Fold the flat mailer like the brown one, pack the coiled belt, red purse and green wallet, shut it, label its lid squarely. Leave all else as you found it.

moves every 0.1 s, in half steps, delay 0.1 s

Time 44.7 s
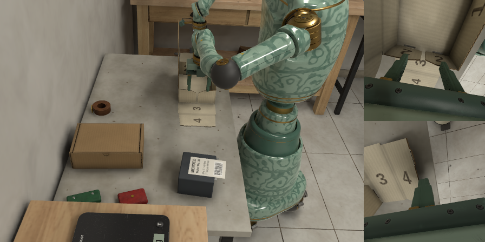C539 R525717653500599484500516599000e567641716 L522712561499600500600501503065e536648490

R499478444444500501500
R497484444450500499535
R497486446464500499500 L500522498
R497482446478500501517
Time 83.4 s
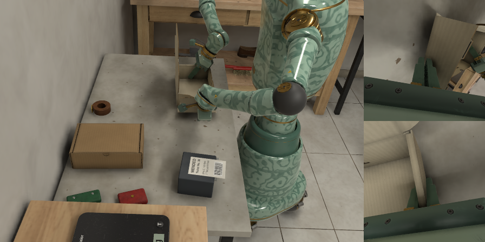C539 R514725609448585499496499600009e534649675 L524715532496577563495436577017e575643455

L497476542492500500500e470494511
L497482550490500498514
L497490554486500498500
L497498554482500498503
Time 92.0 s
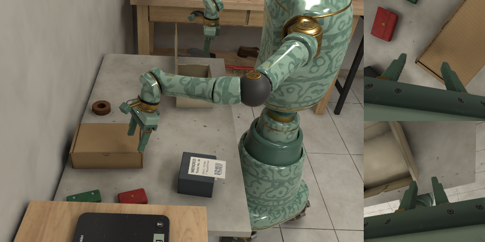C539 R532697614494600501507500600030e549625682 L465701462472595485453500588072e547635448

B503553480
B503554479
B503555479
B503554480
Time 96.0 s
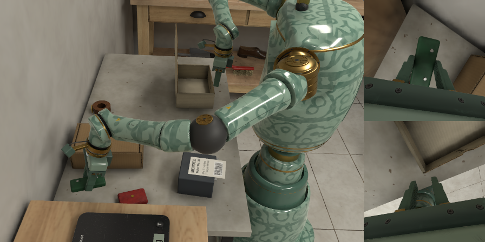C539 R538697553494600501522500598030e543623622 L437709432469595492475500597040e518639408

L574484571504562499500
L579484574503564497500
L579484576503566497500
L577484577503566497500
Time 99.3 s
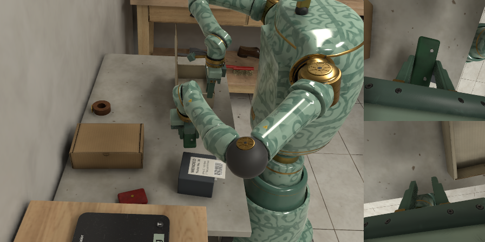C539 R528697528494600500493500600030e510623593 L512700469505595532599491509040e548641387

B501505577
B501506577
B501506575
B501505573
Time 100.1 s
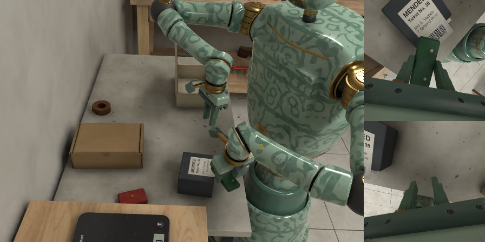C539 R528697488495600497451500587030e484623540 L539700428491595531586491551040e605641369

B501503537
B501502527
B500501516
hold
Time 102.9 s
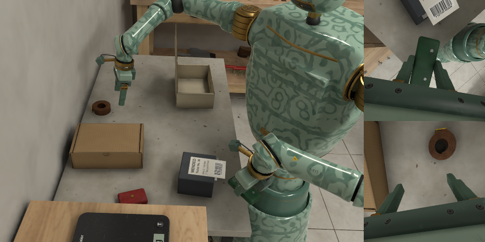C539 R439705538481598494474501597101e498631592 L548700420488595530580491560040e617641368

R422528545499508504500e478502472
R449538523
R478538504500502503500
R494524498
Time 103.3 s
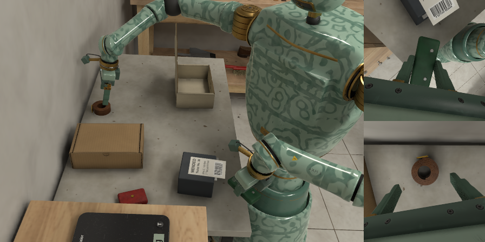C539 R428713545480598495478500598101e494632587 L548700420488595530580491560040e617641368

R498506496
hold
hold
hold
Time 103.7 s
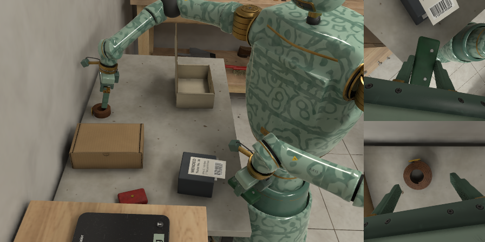C539 R427714544479598495478500598101e493632586 L548700420488595530580491560040e617641368

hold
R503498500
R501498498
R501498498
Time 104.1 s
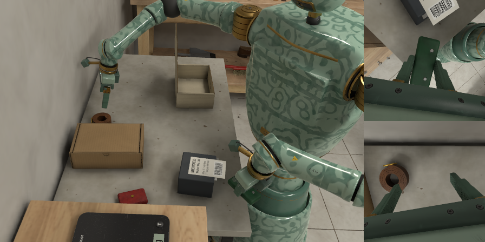C539 R428714544479598495478500598101e493632586 L548700420488595530580491560040e617641368

hold
hold
R503496485499496502500 L537490492
R507494466499490502500 L568482484
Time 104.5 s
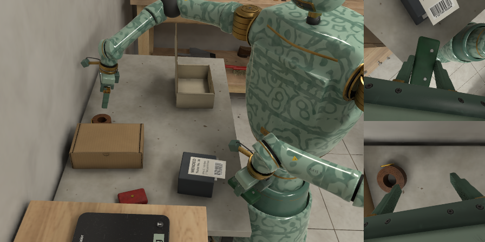C539 R428714543479598495477500597101e493632586 L551699419488595530580491560040e620640368

R514488446500486503500 L553484488
R516488433500484503500
R511496432500482500500 L500500500
R509506435500484500500
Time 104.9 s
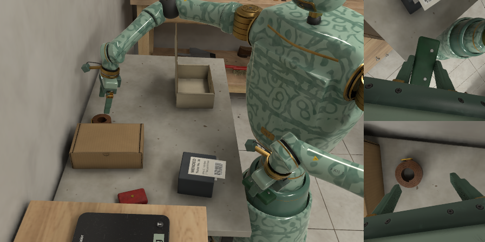C539 R430712529479597492465500594101e490632581 L557697418488595530580491560040e627639367

R504526456499490502500
R495548479
R489554492
R489546495e490514476
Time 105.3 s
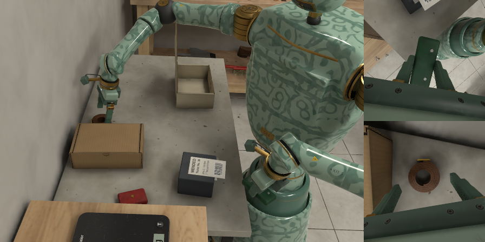C539 R430721523479597491461500592101e487636575 L557697418488595530580491560040e627639367

R495530497
R497516500500500500465
R499506502
hold
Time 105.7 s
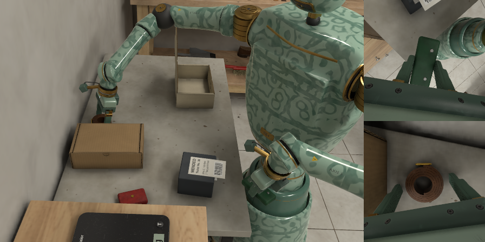C539 R429725522479597491461500592081e486638572 L557697418488595530580491560040e627639367

hold
hold
R502488501500500500492
R502472501
R508450503
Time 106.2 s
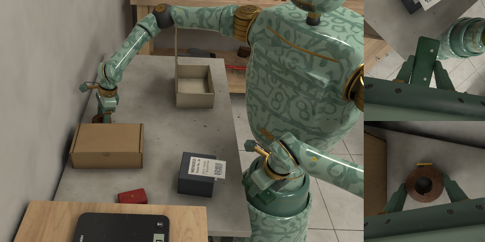C539 R429724522479597491461500592072e487637573 L557697418488595530580491560040e627639367

R514432505
R515430506
R522438503
R559458493500496500500
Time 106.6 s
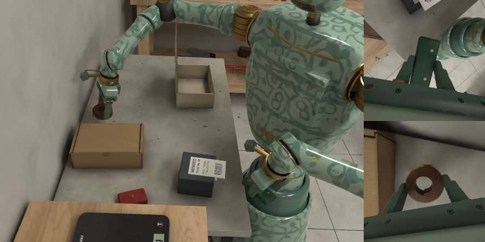C539 R432710523478597491461500592072e489632580 L557697418488595530580491560040e627639367

R600474480500494500500
R619482474500494500500
R623484472501494498500
R623484472501494498500e511494515
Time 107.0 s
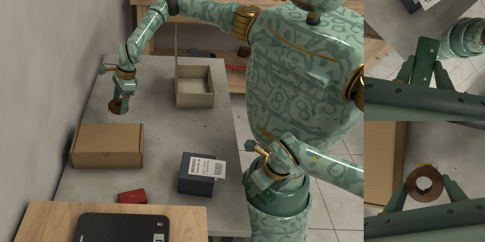C539 R453704519478597490457500591072e494630588 L557697418488595530580491560040e627639367

R622484474500494497500e507494510
R624486478500494497500e502494504
R624492485502494494500
R623494492509494480500
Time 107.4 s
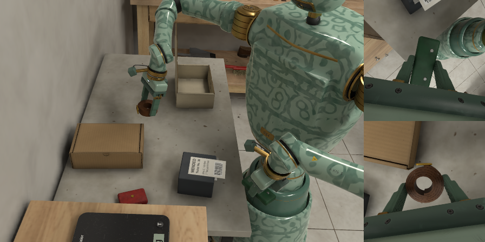C539 R480701513479597489454500589072e495629589 L557698418488595530580491560040e627639367

R626498499518494464500
R628498500527494455500
R622494494535494458500
R600478466533496482500
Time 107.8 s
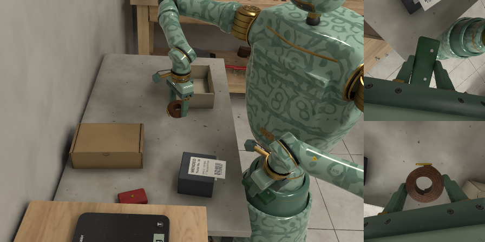C539 R507701513505600504450499586072e487627575 L557697418488595530580491560040e627639367

R578460435525494503500
R547448410504494518500
R521442397484492526500
R511438395469490527500
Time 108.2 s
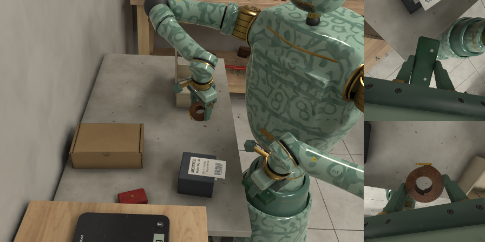C539 R521691497499599515447487584072e481615542 L557698417488595530580491560040e627639367

R505438396463490525500
R505450413467492518500
R506464433475494511500
R502478462485496504500
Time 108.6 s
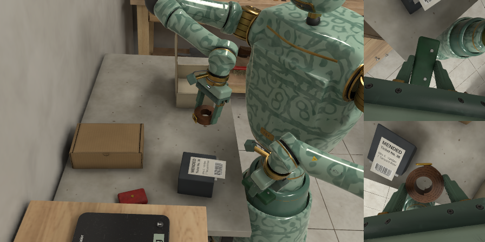C539 R523680476482598491443497582072e484607531 L557697417488595530580491560040e627639367

R501492488
hold
hold
hold
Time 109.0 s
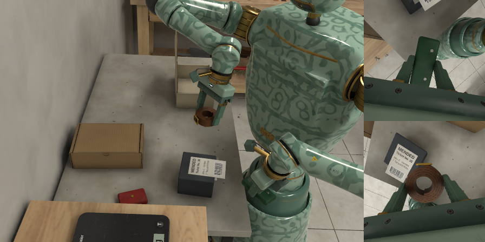C539 R523678473481597486442500581072e484607531 L557697418488595530580491560040e627639367

hold
hold
R500500503
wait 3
B499499498
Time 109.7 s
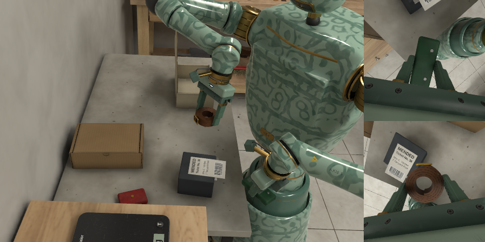C539 R523678474481597486442500581072e484607531 L557697418488595530580491560040e627639367

B497494493
B494488487
B490482480
B487476472
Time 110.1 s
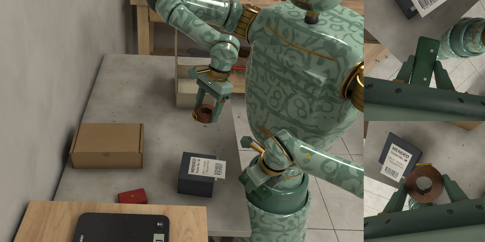C539 R521678482481597487445500583072e484607541 L553698425489595531582491557040e621639372

B484471466
B481467461
B478463457
R504498502499500502500 B477460454
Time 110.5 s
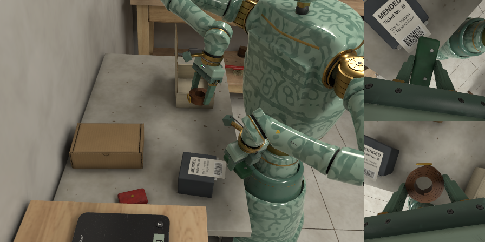C539 R518678505480597489454500589072e487607563 L544698445492595532587491548040e609639383

B476458451
B474456448
B473455448
R501498503 B474455448
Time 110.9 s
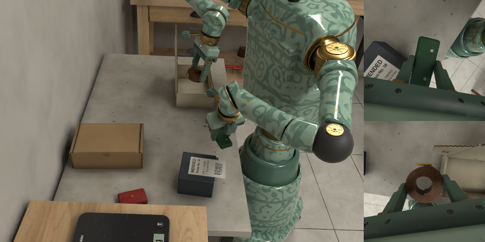C539 R518678546478597493470500595072e499607613 L534698482498595532594491532040e584639412

B475457449
B475458451
B477461454
B480464458
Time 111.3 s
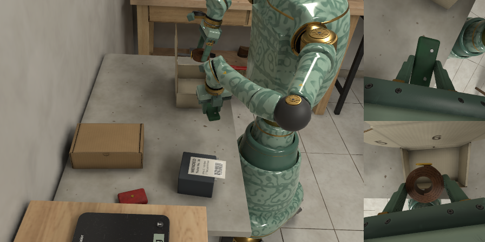C539 R524678581477597496485500599072e516607650 L530697515503595532598491517040e569639439

B482469463
B485473469
B488478475
B491484482
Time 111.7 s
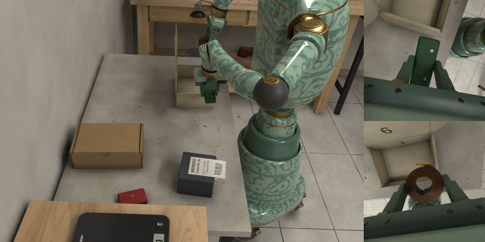C539 R531678603476597498494500600072e530607672 L531697537506595532599491507040e562639457

B494490488
hold
hold
hold
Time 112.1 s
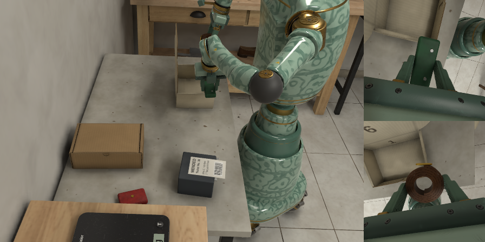C539 R533678607476597499497500600072e533607677 L531697541506595532599491505040e560639460

hold
hold
hold
hold
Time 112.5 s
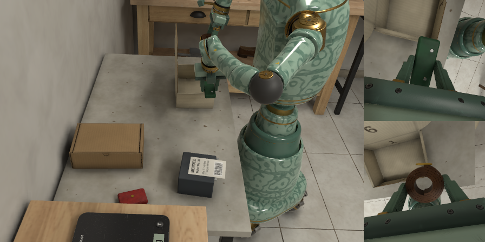C539 R533678607476597499497500600072e533607676 L531697541506595532599491505040e560639460

R500522516500500496500 L500478508
R499548534502500492500 L499464524
R499572550500500492500 L494492560
R498584562500502492500 L491528590
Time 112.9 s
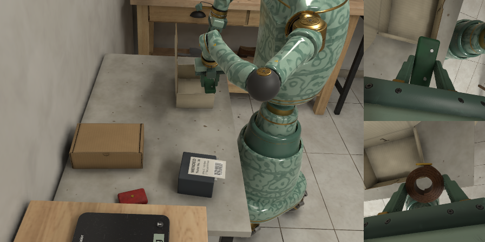C539 R533688614481598500497500600072e534616683 L530694548507595532599491505040e555638465

R498566582500502490500 L489538606
R499538596502500488500 L489532610
R501508586502500490500 L491514610
R500490564502502494500 L491502610
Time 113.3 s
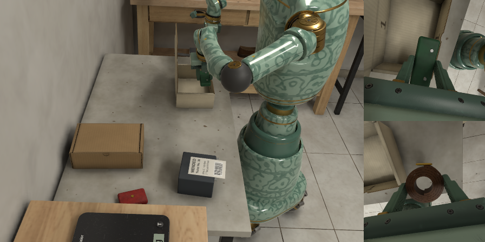C539 R532698633489599501497499600072e547625702 L527701572507595531599491505040e539644484

R499488534 L489508600
L491522586
L494544552
L497564520500498500500
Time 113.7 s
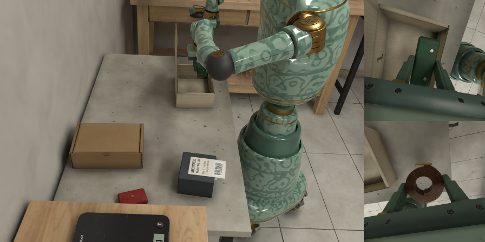C539 R532697637490600501498498600072e551624705 L525706589507595531599491505040e533648501

L500570504
L500568498
L500562498
L500550498
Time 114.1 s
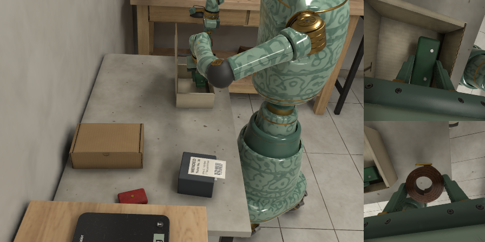C539 R532697637490600501498498600072e551624705 L525721590507595531599490506040e535657503

L500534498
L500518500500500502510
L500508500500500500508
L498504500500500500500
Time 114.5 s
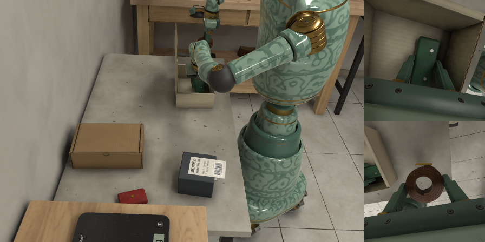C539 R532697637490600501498498600072e551624705 L525727590507595531599491506048e536660504

hold
L498498500
hold
hold
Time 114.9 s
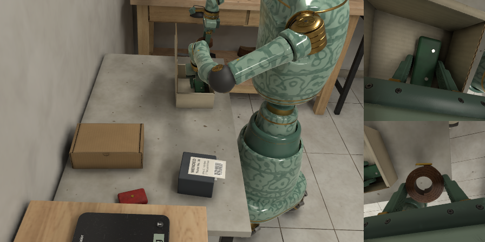C539 R532697637490600501498498600072e551624705 L525727590507595531599491506048e536660504

hold
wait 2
L500484500
R500496500 L500464500
R494486494 L502440500
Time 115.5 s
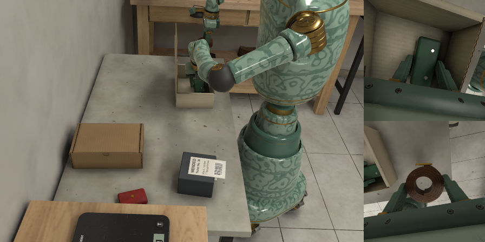C539 R532696637490600501498498600072e551624705 L525723590507595531599491506048e535658503

R486480484500498502500 L502422500
R469508459500498504500 L502416500
R454540435498500508500 L500422490500498500500
R451532411498500510500 L498452448500480500500
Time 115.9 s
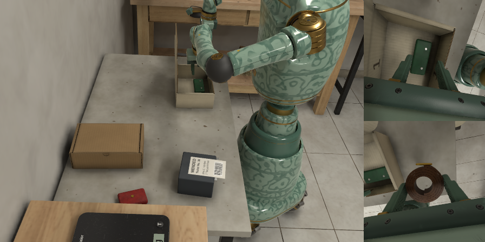C539 R525699629487599501497498600072e543625697 L525705589506595532599492507048e532647501

R453506393498500510500 L495482402500462502500
R455490387498500510500 L496496378500456502500
R457492387498498510500 L498498376500456502500
R457502395498498510500 L498498378500454502500
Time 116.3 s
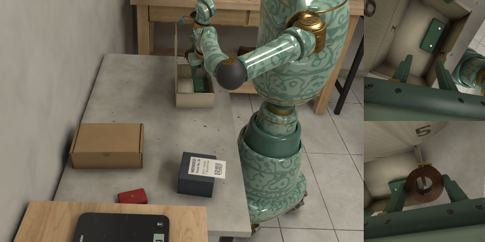C539 R515699604481598500497499600072e528625674 L524703565494595532593493537048e543643478

R463516409498500508500 L496498378498454502500
R478542441 L496498378498454502500
R491564476 L496498378500454502500
R498572494 L494498380500456502500
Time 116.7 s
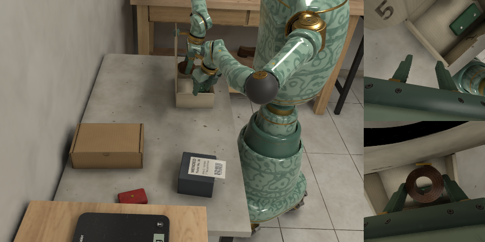C539 R509708591478597500497499600072e524632660 L523702537482594528574494567048e564640458

R502572500 L488498380498454502506
R502564500 L478498379498454500500
R500552502 L467498381498454500506
R500534502 L459498383496454502500
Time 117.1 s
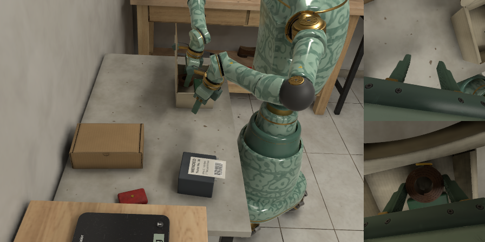C539 R509722591477597500497500600072e525642658 L518702510473594519546495589060e582636449

R502520500500500502510 L453498385496452502507
R502508500500500502508 L453496385498452502500
R502498500 L453496385498454502506
R502484502 L453496385496454502500
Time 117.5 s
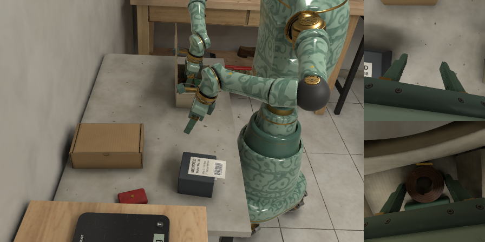C539 R509725591477597499497500600080e525643658 L508701484467594506511497599073e588634447

R500466502 L453498387496454502506
R500442500 L453496387496454502500
R500422500 L455496389498454502504
R500416500 L463496409498462502500
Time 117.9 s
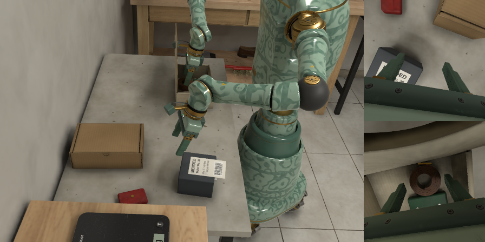C539 R509713591476597499497500600080e524635660 L499701458467594493476499597083e586634448

R504422506500500498500 L472498433498472502500e474500507
R523450535500500494500 L483498465498484502500e486494504
R540478565500500490500
R548492579500500486500 L500498504498500500500
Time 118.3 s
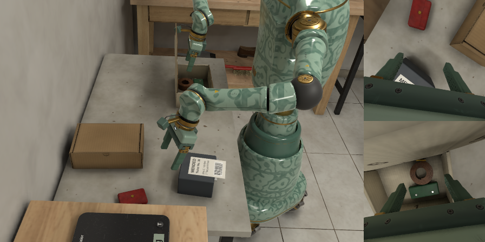C539 R514701598480598499497500600080e526627668 L495700448467594488463499593083e583634449

R550490581500500486500
R550486579502500486500
R548484577502502486500
R540486563500502488500
